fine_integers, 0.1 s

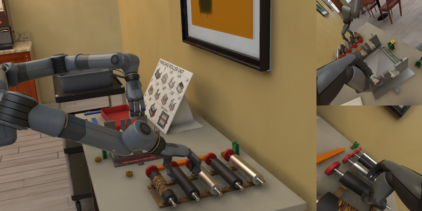R 610 -501 58, 20 -2 -98, 98 -8 20, 50, tips 17 14 123, 27 80 124, 6 80 125, -16 80 121. L 610 -8 124, 1 18 -98, 11 98 18, 5, tips 17 -37 123, 25 -58 124, 6 -59 124, -15 -74 121. Base. Camera 142 -1558 666, 34 89 -31, 92 -38 -8
61049,-50094,5765,21904,20246,2060,4956,1700,1392,12314,2657,7994,12447,560,8001,12453,-1558,8040,12117,61031,-848,12411,1695,31210,2804,525,1687,-3670,12283,2451,-5823,12435,560,-5868,12366,-1498,-7378,12099,0,0,0

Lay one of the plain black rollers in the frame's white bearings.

61039,-50222,3775,21917,20254,2045,4957,1709,1387,12314,2625,8006,12444,560,8054,12445,-1608,8091,12115,61047,-861,11045,1705,31211,2812,199,1758,-3918,12222,2450,-5694,12397,560,-5784,12341,-1525,-7312,12124,0,0,2
